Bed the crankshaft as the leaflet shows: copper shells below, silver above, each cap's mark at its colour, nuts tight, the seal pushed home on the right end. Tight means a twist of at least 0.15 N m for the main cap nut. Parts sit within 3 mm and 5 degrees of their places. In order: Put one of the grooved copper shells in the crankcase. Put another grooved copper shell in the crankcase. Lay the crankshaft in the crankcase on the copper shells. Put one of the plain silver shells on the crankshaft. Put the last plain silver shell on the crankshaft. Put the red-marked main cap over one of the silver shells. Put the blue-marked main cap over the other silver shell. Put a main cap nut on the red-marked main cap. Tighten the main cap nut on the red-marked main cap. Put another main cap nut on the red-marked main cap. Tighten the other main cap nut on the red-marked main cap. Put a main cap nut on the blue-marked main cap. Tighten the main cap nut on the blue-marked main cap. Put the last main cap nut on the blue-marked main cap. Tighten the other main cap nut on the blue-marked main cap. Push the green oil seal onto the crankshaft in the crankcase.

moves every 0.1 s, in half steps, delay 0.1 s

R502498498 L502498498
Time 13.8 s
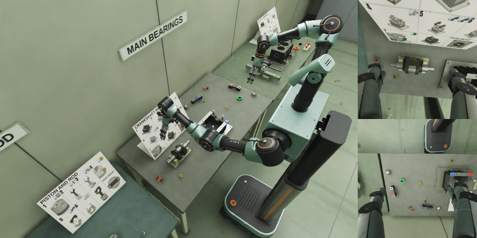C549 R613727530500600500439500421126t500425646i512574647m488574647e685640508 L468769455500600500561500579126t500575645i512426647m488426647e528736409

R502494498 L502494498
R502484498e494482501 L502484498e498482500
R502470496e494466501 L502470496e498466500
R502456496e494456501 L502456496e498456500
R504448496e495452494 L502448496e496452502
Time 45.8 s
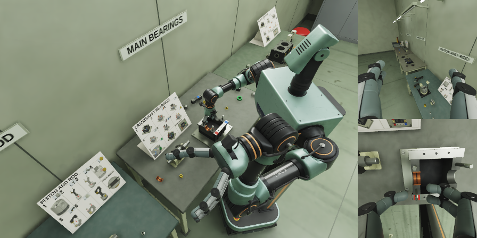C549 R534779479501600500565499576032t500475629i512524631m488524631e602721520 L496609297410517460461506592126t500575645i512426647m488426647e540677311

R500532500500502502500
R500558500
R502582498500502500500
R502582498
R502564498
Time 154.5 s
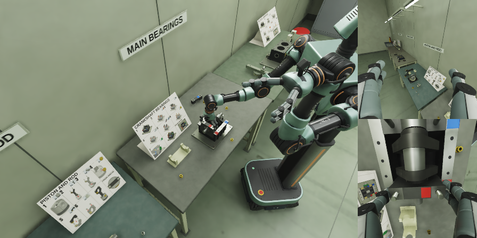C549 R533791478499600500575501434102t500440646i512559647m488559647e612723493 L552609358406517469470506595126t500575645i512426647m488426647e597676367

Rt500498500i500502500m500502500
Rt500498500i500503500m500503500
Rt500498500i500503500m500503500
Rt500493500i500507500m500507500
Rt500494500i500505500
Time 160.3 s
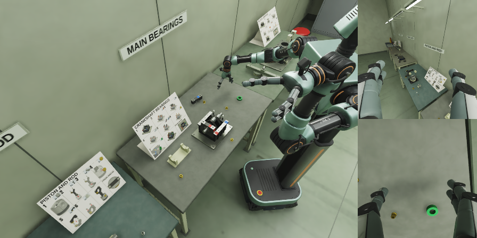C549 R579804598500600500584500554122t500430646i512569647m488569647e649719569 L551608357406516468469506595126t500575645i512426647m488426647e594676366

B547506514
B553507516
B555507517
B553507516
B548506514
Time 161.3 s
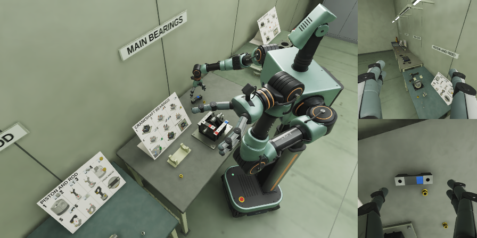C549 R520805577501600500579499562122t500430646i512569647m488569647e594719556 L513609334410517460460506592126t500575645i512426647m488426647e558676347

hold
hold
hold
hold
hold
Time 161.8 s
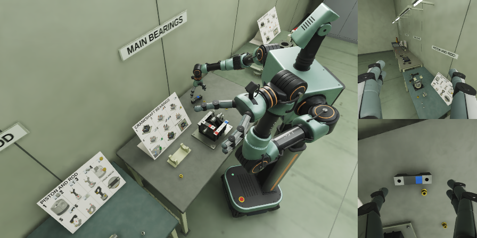C549 R521804578500600500579500562122t500430646i512569647m488569647e593719556 L515608335410516460460506592126t500575645i512426647m488426647e558676348

hold
hold
hold
R500516498 L506498499
R493538495
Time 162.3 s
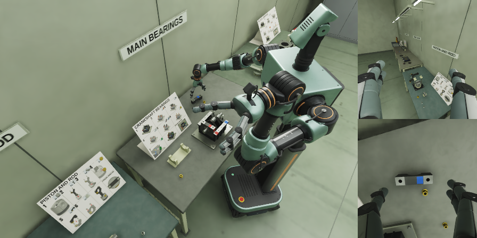C549 R520805578500600500579500562122t500430646i512569647m488569647e592719556 L515608334410517460460506592126t500575645i512426647m488426647e557676347

R489546493
R491544495500500502500
R498538496
R504530498
R504520500
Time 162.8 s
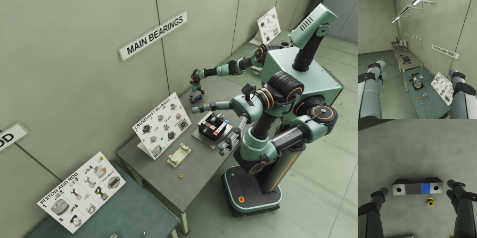C549 R518817576500600499579500562122t500430646i512569647m488569647e585724548 L514609334410517460460506592126t500575645i512426647m488426647e557677348

R504514500
R502506500
hold
R502498498
hold
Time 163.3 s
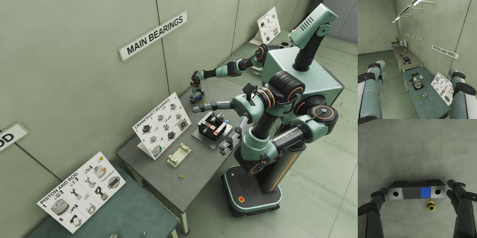C549 R518820577500600500579500562122t500430646i512569647m488569647e582724545 L514609334410517460460506592126t500575645i512426647m488426647e557677348

hold
hold
hold
R502496498
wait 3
Rt500509500i500492500m500492500
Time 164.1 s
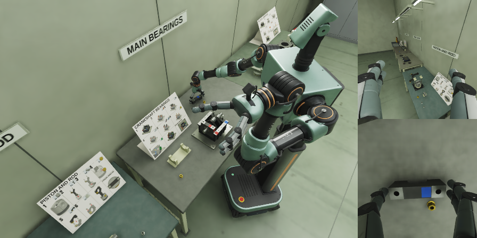C549 R518820576500600500579500562122t500430646i512569647m488569647e582724545 L514609334410517460460506592126t500575645i512426647m488426647e557677348

Rt500512500i500488500m500488500
Rt500510500i500489500m500489500
Ri500496500m500496500
Rt500507502i500494501m500494501
Rt500520503i500484502m500484502
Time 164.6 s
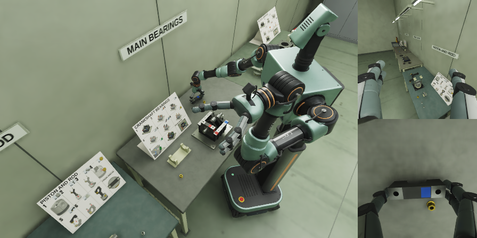C549 R518820576500600500579500562105t500438646i512560647m488560647e582724545 L514609334410517460460506592126t500575645i512426647m488426647e557677348

Rt500531502i500475502m500475502
R502498498t500531501
Rt500534498i500472500m500472500
hold
hold
hold
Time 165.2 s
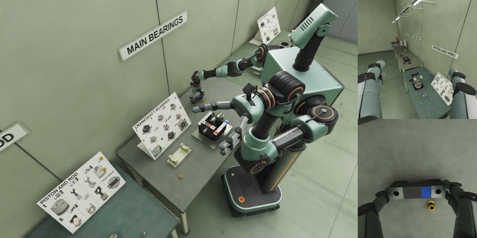C549 R518820576500600500579500562102t500440646i512559647m488559647e582724545 L514609334410517460460506592126t500575645i512426647m488426647e557677348

hold
R504486496
R505472491500496500500
R510462483500476500500
R515458472500454500500
R521456464500436500500
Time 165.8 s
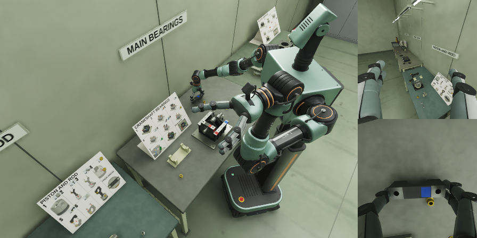C549 R519816574500600500574500567102t500440646i512558647m488559647e587724548 L514609335410517460460506592126t500575645i512426647m488426647e557677348

R520458462500428502500
R520464462500424500500
R518466462500426500500
R518466462498426500500
R520464462498424500500
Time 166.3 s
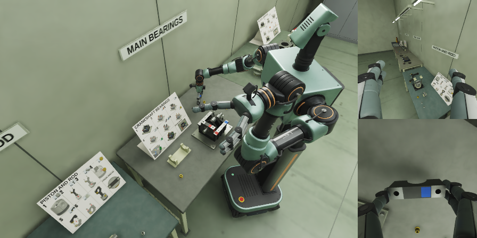C549 R524807565500600500517500599102t500440646i512558647m488559647e599722554 L514609334410517460460506592126t500575645i512426647m488426647e557677348

R520464462500424498500
R520464462500424500500
R520466462500424500500
R520466462500426500500
R520464460498424498500
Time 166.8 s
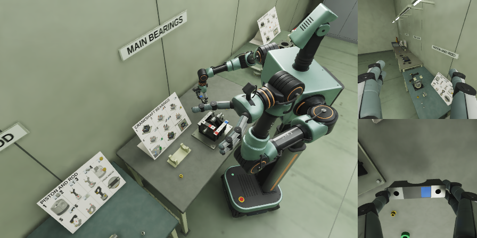C549 R529799555500600500448500586102t500440646i512558647m488559647e605718560 L514609335410517460460506592126t500575645i512426647m488426647e557677348

R520464460498422498500
R518466462500424500500
R519466464500426500500
R520464462500424500500
R522464460500424500500
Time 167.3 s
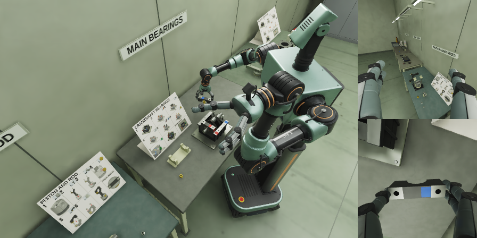C549 R533791545500600500405500531102t500440646i512558647m488559647e608713564 L514609334410517460460506592126t500575645i512426647m488426647e557677348

R520466462500426500500
R520466462500424498500
R520466462500424498500
R520468462498426500500
R520470460498424500500
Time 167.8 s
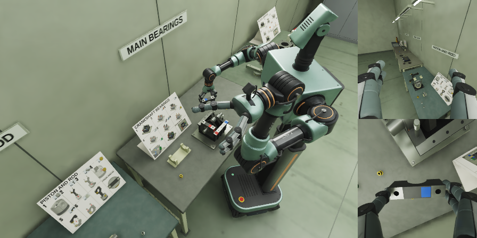C549 R538783535500600501408501460102t500440646i512558647m488559647e610709566 L514609334410517460460506592126t500575645i512426647m488426647e557677348

R522470458500422500500
R522472458500426500500
R522476458500426500500
R522480456500426500500
R524482454500424500500
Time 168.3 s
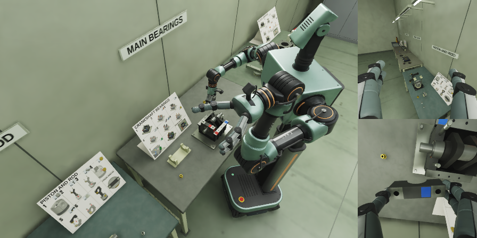C549 R543777524500600500457500410102t500440646i512558647m488559647e611711565 L514609334410517460460506592126t500575645i512426647m488426647e557677348

R524486454500424500500
R524488454500424500500
R524492455500424500500
R526492453500424500500
R524494457500430500500
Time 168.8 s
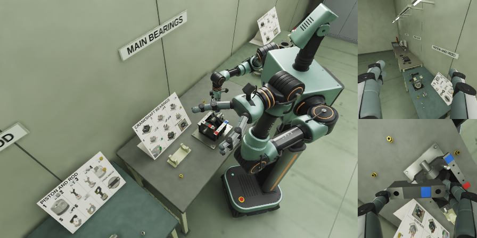C549 R549775512500600500527500404102t500440646i512558647m488559647e617725552 L514609334410517460460506592126t500575645i512426647m488426647e557677348

R520494460500436500500
R517496468500446498500
R514496477500460500500
R509496487500480500500
hold
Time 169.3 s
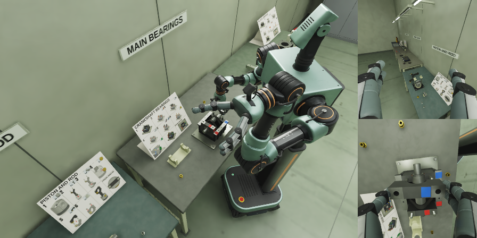C549 R554774502500600500573500431102t500440646i512558647m488559647e623737535 L514609334410517460460506592126t500575645i512426647m488426647e557677348

hold
hold
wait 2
R502496500
hold
hold
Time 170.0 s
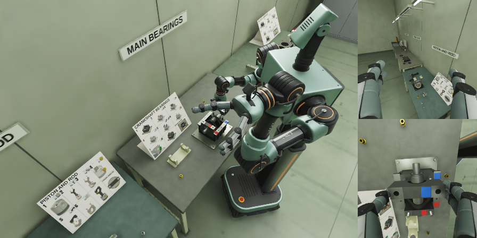C549 R554775502500600500574500433102t500440646i512558647m488559647e624738533 L514609334410517460460506592126t500575645i512426647m488426647e557677348

R502506500502498500500
R502516500502496500500
R504512498
hold
hold
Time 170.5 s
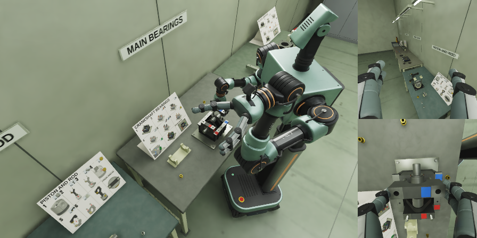C549 R554778502501600501576500434102t500440646i512558647m488559647e625739530 L514609334410517460460506592126t500575645i512426647m488426647e557677348

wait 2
R502500500
R502504500
R502506500
R502506500
R502506500500500502500
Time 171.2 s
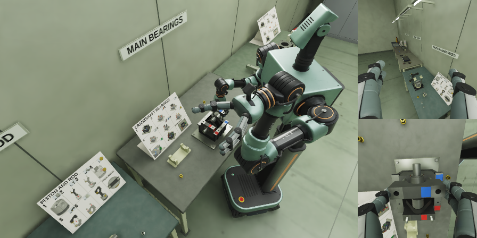C549 R554779502501600501576500434102t500440646i512558647m488559647e626739529 L514609334410517460460506592126t500575645i512426647m488426647e557677348

R502506500
R502508500
R502508500
R502506500
R502506500
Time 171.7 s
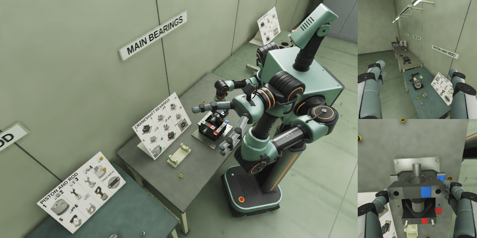C549 R554782502500600501576500435102t500440646i512558647m488559647e627739528 L514609334410517460460506592126t500575645i512426647m488426647e557677348

R502506500
R502506500
R502506500
R502508500
R502508500
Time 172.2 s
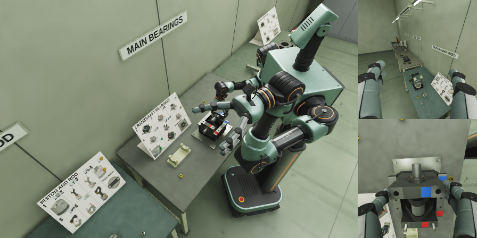C549 R554785501500600501576500434102t500440646i512558647m488559647e628740526 L514609334410517460460506592126t500575645i512426647m488426647e557677348

R502506500
R502506500
R502506500
R502506500
R502506500
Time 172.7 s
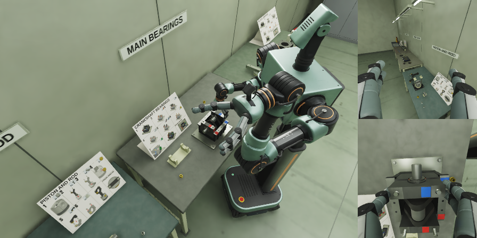C549 R554788502500600501576500434102t500440646i512558647m488559647e629740525 L514609334410517460460506592126t500575645i512426647m488426647e557677348

R502508500
R502508500
R502506498
R502504498
R502496500
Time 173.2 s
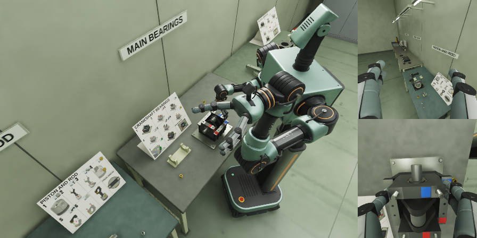C549 R554791501500600501576500435102t500440646i512558647m488558647e630740524 L514609334410517460460506592126t500575645i512426647m488426647e557677348

hold
R500496500
hold
hold
hold
R500498500t500523501i500483501m500483501
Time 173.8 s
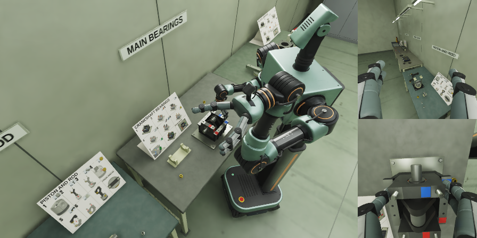C549 R554791501500600501575500434102t500439646i512558647m488558647e630740524 L514609334410517460460506592126t500575645i512426647m488426647e557677348

Rt500505501i500496501m500496501
Rt500499500i500501500m500501500
Rt500498500i500502500m500502500
Rt500497500i500503500m500503500
Rt500494500i500504500m500504500
Rt500493500i500507500m500507500
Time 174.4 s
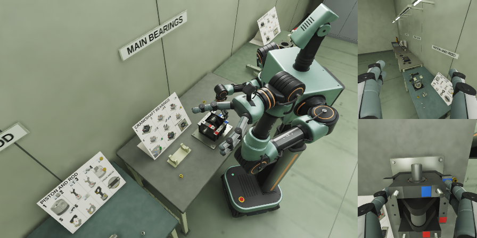C549 R553791501500600501576501435110t500436646i512562647m488562647e629740524 L514609334410517460460506592126t500575645i512426647m488426647e557677348

Rt500496500i500505500m500505500
hold
hold
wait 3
R502474500t500506500i500495500m500495500
R501450506500502500500t500512500i500489500m500488500
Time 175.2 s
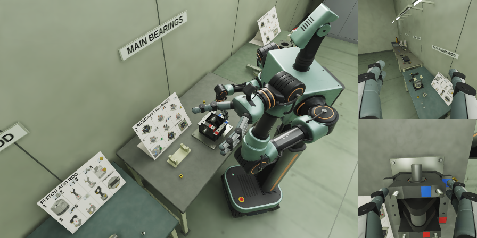C549 R553791501500600501576501435121t500430646i512568647m488568647e629740524 L514609334410517460460506592126t500575645i512426647m488426647e557677348

R493444535502516498500t500511500i500489500m500489500
R484450568506532495500t500508500i500490500m500489500
R477470593508548495500t500505500i500489500m500489500
R472492603510562495500t500504500i500489500m500489500
R472504603508568497500t500505500i500489500m500489500
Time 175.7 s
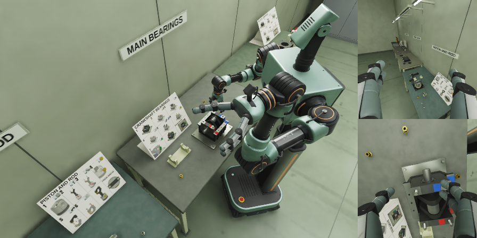C549 R550780514502600504560502420091t500444646i512553647m488552647e619729548 L514609334410517460460506592126t500575645i512426647m488426647e557677348

R473510599506566501500t500507500i500489500m500489500
R477524595504566504500t500508500i500489500m500488500
R479538592504568504500t500509500i500488500m500488500
R480552588505566506500t500509500i500488500m500488500
R482560580505564506500t500508500i500488500m500488500
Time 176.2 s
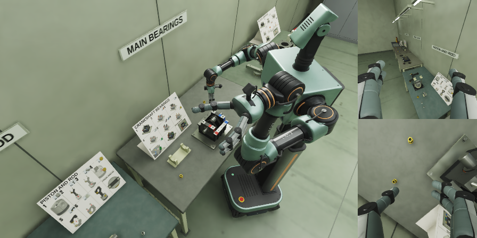C549 R543785541507600507500507400064t500454646i512536647m488535647e610708567 L514609334410517460460506592126t500575645i512426647m488426647e557677348

R481564578501566508500t500511500i500493500m500494500
R481566576497566510500t500512500i500494500m500494500
R485564572495560511500t500513500i500496500
R486558566495556509500t500504499i500496499m500496499
R489544551497546506500t500512496i500489497m500489497
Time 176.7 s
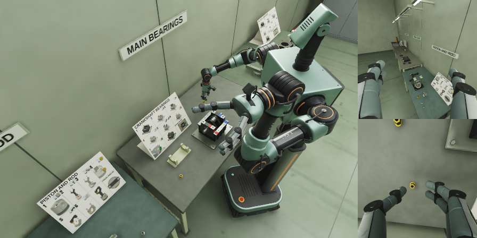C549 R537803563503600502442503419035t500471646i512524647m488523647e609714563 L514609334410517460460506592126t500575645i512426647m488426647e557677348

R491532535498532504500t500504499i500497499m500497499
R498516516500516502500t500511497i500494498m500494498
R500502504t500499501i500505501m500505501
hold
Rt500496502
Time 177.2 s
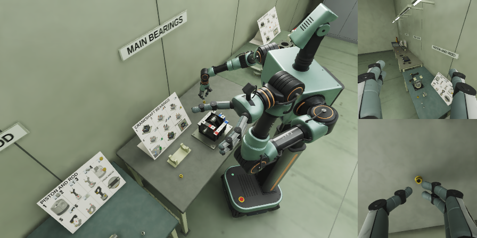C549 R535811571501600499423500436018t500481643i512517645m488516645e605718559 L514609334410517460460506592126t500575645i512426647m488426647e557677348

Ri500502501
hold
R504508498502506502500
R503528494502518502500
R503542492500522502500
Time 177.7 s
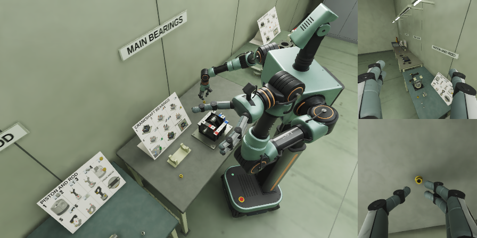C549 R535813571500600500421500439027t500477645i512522647m488521646e606718559 L514609334410517460460506592126t500575645i512426647m488426647e557677348

R501544494500516502500
R502538496502508500500
R502526498
R502514498
hold
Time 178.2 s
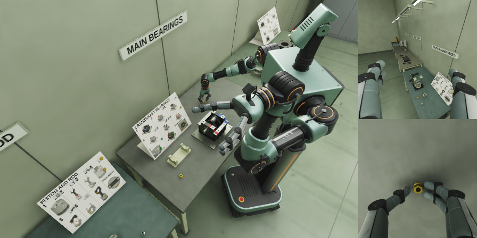C549 R535823570500600501415500447027t500477645i512522647m488521646e603725552 L514609334410517460460506592126t500575645i512426647m488426647e557677348

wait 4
R502496500
hold
R502496500
hold
hold
Rt500504500i500496500m500497501
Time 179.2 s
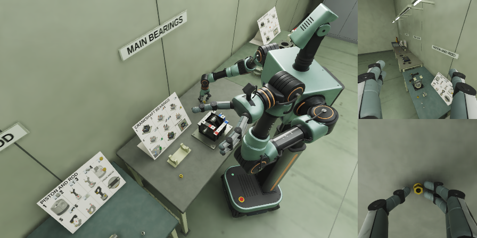C549 R535823570500600501415500447027t500477645i512522647m488521646e602726551 L514609334410517460460506592126t500575645i512426647m488426647e557677348

Rt500505500i500495500m500496501
Rt500505500i500495500m500495500
Rt500505500i500495500m500494500
Rt500505500i500495500m500494500
Rt500505500i500495500m500495500
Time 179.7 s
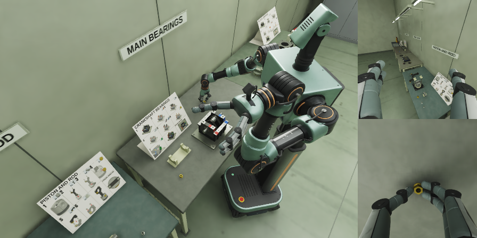C549 R535823570500600501415500447014t500484645i512516647m488515647e602726551 L514609334410517460460506592126t500575645i512426647m488426647e557677348

Rt500505500i500494500m500494500
Rt500499500i500494500m500499500
Ri500493499
Rt500504499i500497499m500497499
Rt500509497i500497498m500494498
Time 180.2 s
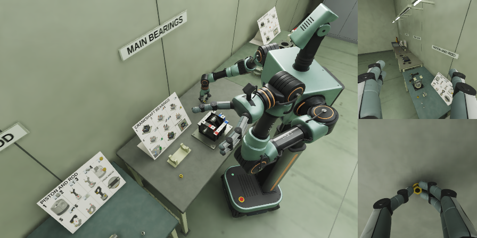C549 R535823570500600501415500447010t500484646i512510648m488512647e602726551 L514609334410517460460506592126t500575645i512426647m488426647e557677348

hold
Rt500508497i500495498
Rt500508497m500494497
Rm500494498
hold
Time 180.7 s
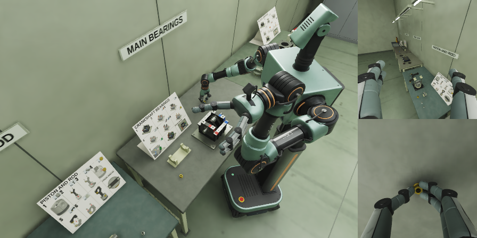C549 R535823570500600501415500447008t500487646i512512647m488512647e602726551 L514609334410517460460506592126t500575645i512426647m488426647e557677348

Ri500494497
Ri500493497m500493497
hold
hold
R502500498
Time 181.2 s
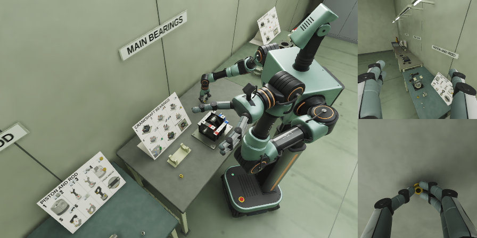C549 R535823570500600501415500447008t500487646i512512647m488512647e602726551 L514609334410517460460506592126t500575645i512426647m488426647e557677348

Rt500508497
Rt500509497m500493498
Ri500492496m500492497
Rt500510496
R502492498i500492497
R502482496
R494468482500486500500
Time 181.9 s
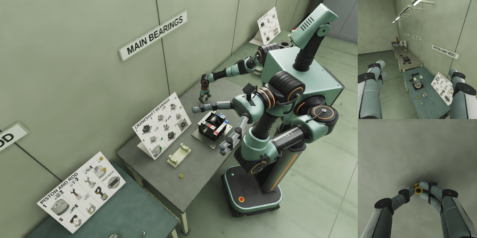C549 R535823570500600501415500447007t500487645i512511647m488512647e603726552 L514609334410517460460506592126t500575645i512426647m488426647e557677348

R484454457500458500500
R476446436500430500500
R473446426500416500500
R470444420498408500500
R470444420498406500500
